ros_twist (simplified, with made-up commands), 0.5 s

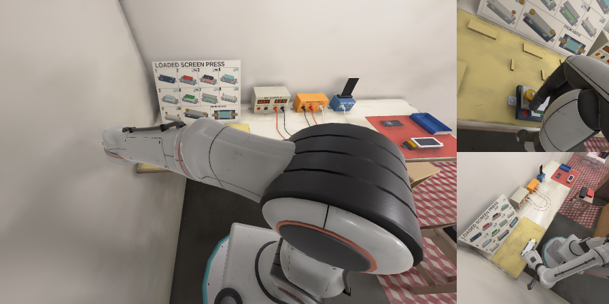R 349 461 57, 1 1 -100, 99 -16 1, 23, tips 21 34 176, 21 96 178, 9 61 105, -14 57 94, -31 56 85. Base. Camera 14 171 588, 62 12 -78, 18 -98 0

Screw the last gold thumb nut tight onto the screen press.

twist: {linear: {x: 0.053, y: 0.053, z: 0.000}, angular: {x: 0.00, y: 0.00, z: 0.00}}
gripper: {position: 0.024}
thumb: {thumb_x: 0.000, thumb_y: 0.000, thumb_z: 0.000}
index: {index_x: 0.000, index_y: 0.004, index_z: 0.000}
middle: {middle_x: 0.000, middle_y: 0.000, middle_z: 0.000}
ring: {ring_x: 0.000, ring_y: 0.000, ring_z: 0.000}
little: {little_x: 0.000, little_y: 0.000, little_z: 0.000}
cmd_vel: {linear: {x: -0.001, y: 0.000}, angular: {z: 0.001}}
